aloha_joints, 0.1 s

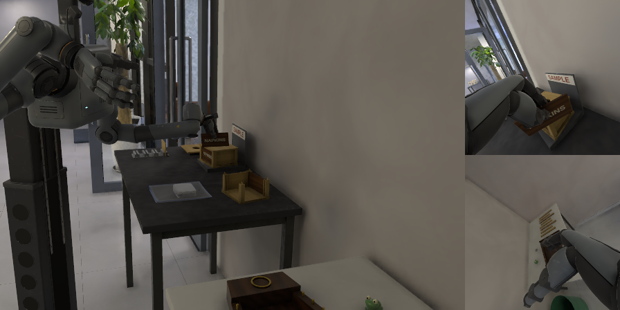R joints -29 55 69 141 -109 77 -59, 409 -372 1351, 86 44 -27, 31 -86 -40, 96, tips 17 -13 122, 29 106 123, 6 107 125, -18 107 121. L joints -16 19 9 113 -38 -81 96, 396 564 1011, 28 40 -87, 13 -92 -38, 0, tips 17 -38 123, 24 -53 125, 6 -53 124, -13 -51 121. Torso joints 784. Base. Camera 819 -1359 1460, -17 95 -26, 98 18 2
[-0.287, 0.331, 0.152, 1.969, -0.669, -1.418, 1.675, 0.00, 0.017, -0.038, 0.123, 0.024, -0.053, 0.125, 0.006, -0.053, 0.124, -0.013, -0.051, 0.121, -0.499, 0.955, 1.196, 2.456, -1.894, 1.343, -1.028, 1.00, 0.017, -0.013, 0.122, 0.029, 0.106, 0.123, 0.006, 0.107, 0.125, -0.018, 0.107, 0.121, 0.784, 0.000, 0.000, 0.000]

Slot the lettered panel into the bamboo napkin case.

[-0.319, 0.355, 0.065, 1.998, -0.683, -1.339, 1.663, 0.00, 0.021, -0.068, 0.108, 0.022, -0.034, 0.116, 0.006, -0.046, 0.120, -0.013, -0.046, 0.119, -0.498, 0.958, 1.197, 2.455, -1.893, 1.345, -1.026, 1.00, 0.017, -0.013, 0.122, 0.029, 0.106, 0.124, 0.006, 0.107, 0.125, -0.018, 0.107, 0.121, 0.784, 0.000, 0.000, 0.000]
